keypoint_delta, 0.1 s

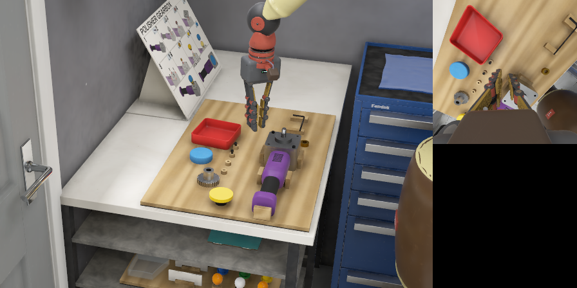R 128 841 1684, 0 100 1, 93 0 36, 14. Base. Camera 943, 1 48 88, 100 -2 0

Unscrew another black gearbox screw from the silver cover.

R515487496500500514504500484
